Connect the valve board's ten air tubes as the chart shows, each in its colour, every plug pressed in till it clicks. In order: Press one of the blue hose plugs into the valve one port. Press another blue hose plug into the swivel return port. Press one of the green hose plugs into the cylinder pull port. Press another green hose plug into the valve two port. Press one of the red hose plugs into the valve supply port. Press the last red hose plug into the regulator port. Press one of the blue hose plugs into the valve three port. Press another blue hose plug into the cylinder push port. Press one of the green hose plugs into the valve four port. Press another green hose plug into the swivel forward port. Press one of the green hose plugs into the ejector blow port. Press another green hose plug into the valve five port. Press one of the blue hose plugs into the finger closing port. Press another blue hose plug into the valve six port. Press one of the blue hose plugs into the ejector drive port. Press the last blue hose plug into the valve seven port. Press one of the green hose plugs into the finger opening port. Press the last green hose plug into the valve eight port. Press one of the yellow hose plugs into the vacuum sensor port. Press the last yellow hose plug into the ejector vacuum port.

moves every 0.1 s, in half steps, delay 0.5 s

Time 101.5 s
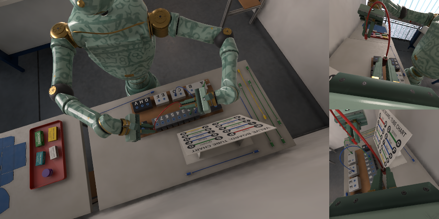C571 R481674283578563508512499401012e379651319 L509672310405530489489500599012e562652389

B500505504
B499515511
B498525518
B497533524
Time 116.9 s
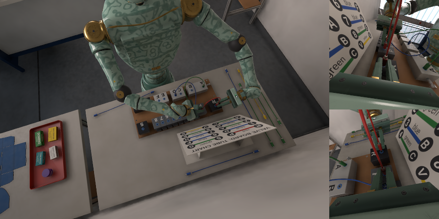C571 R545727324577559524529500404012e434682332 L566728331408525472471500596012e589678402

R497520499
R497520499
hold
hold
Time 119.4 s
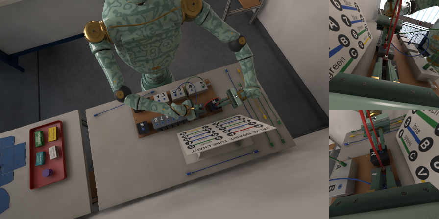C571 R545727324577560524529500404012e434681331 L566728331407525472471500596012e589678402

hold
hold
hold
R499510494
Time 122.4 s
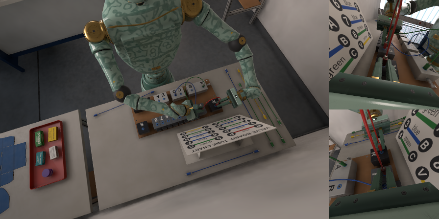C571 R545727324578558523529499404012e434683332 L566728331408525472471500596012e589678402

R498498501
R500500500
R501504497
R501510497
R501514497
R501518497500500500500
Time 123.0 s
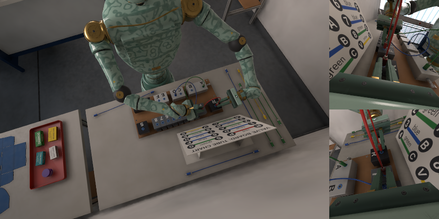C571 R545726324577559524529500404012e434681331 L566728331407525472471500596012e589678402

R501520497
R501520497
hold
hold
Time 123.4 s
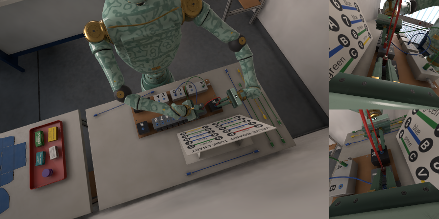C571 R545727324577559525530501405012e435682332 L566728331408525472471500596012e589678402

R501510497
R501502497498502501500
R499498498
R496494497
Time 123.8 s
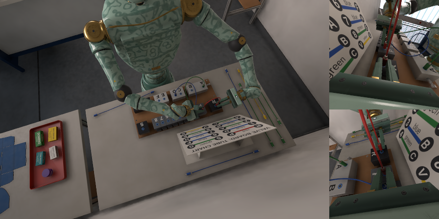C571 R545727324577559525530501405012e435682332 L566728331408526471471501596012e589678402

R494498496
R493502494
R494506496
R496512497
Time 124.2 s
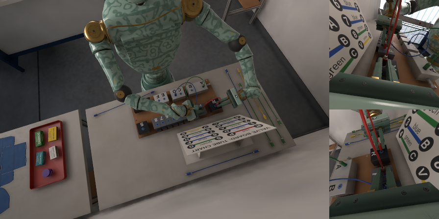C571 R545727324577559524529501404012e434682331 L566728331407525472471500596012e589678402

R496518497
R496522497
R496524497
hold
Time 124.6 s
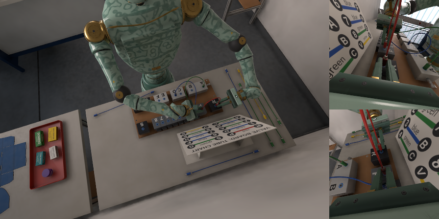C571 R544726324577559524529501404012e433682331 L566728331407525472471500596012e589678402

R497524499498500505500
hold
R496522497
R496516497
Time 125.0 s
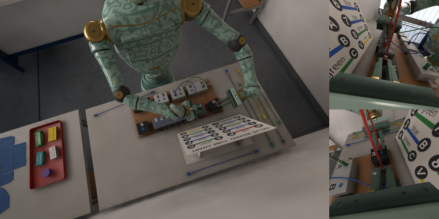C571 R544726324578557524529500404012e433683331 L566728331408526471471501596012e589678402

R496508497499500507500
R499502498499500507500
R499498498
R503498501499500503500
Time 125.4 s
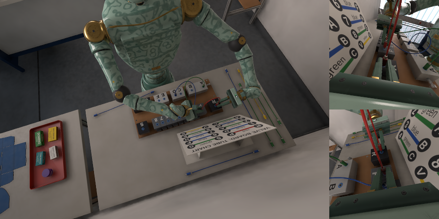C571 R544726324579557524529500404012e433683331 L566728331408525471471501596012e589678402

R507500501
R508502503
R508502503
R507502501
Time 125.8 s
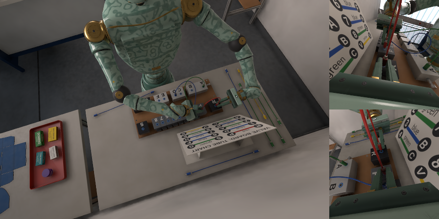C571 R544726324577560524529500404012e433681331 L566728331407525472471500596012e589678402

R507504501
R504508500
R503514501
R503520501
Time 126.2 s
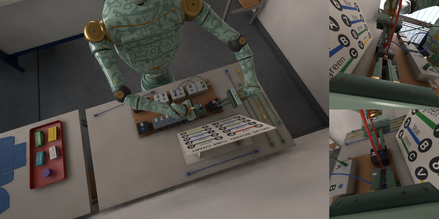C571 R545726324576560524529500404012e435681331 L566728331407525472471500596012e589678402

R503524501
hold
hold
R504520500
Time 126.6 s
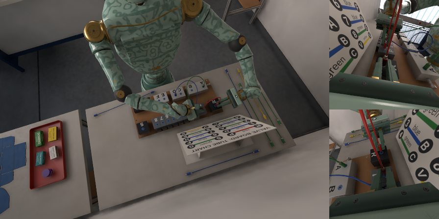C571 R546726324577560524529500404012e435681332 L566728331408526472471500596012e589678402

R504514500
R504502500
R504490498
R505482491
R501478479
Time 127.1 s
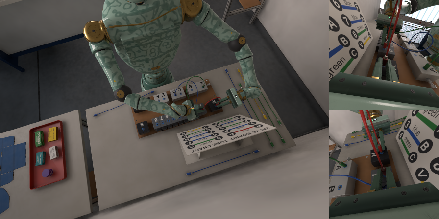C571 R545726324578558524529500404012e435682332 L566728331408526471471501596012e589678402

R498482463
R497490453
R496494451
R496496453
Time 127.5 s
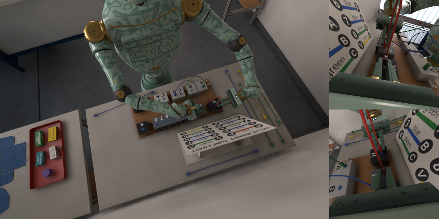C571 R546725324576560524529500404012e436680331 L566728331407525472471500596012e589678402

R499496465500502500500
R500498478
R499500489
R499500494
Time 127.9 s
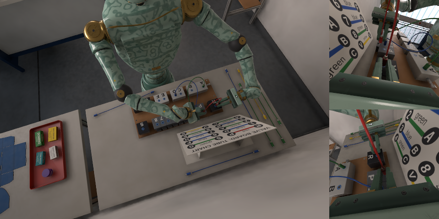C571 R546722316576560524529500404012e438677331 L566728331407525472471500596012e589678402

hold
hold
hold
L500516500
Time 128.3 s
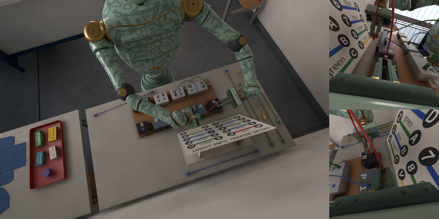C571 R545721310576560523529500404012e441676331 L566728331407525472471500596012e589678402

L500520500
L500524500
L500526500
hold
hold
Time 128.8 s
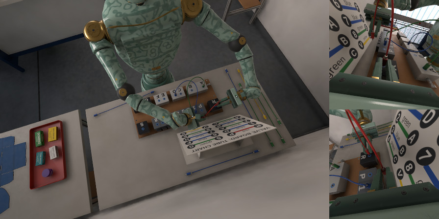C571 R545721309576560523529500404012e441676331 L566728331407525472471500596012e589678402

L499526498506500488500
L499526498506500484500
L499526498508500489500
L501526497510500498500
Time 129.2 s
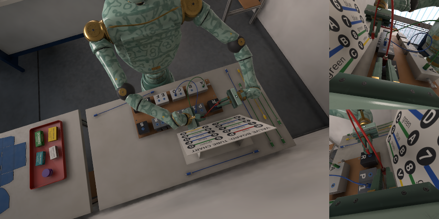C571 R545721310576560523529500404012e441676331 L566728331407523472471501596012e588678401

L502526499505500502500
L502526499499498503500
L502526499496498500500
L501526502494500496500
